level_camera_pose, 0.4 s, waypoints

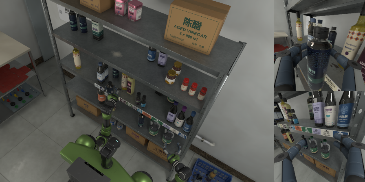R 382 1465 788, 4 9 99, 100 -1 -4, 76, tips 0 -47 145, 12 46 147, -12 46 147. L -120 1353 1241, -27 0 96, 96 0 27, 54, tips 0 35 145, 12 -36 146, -12 -36 146. Base. Camera 2442, 6 74 67, 100 -8 0
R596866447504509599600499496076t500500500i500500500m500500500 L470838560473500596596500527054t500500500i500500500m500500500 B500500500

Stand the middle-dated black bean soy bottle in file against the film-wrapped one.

Ri500501500m500501500 L471833602473500596596500527039t500473491i500524494m500524494
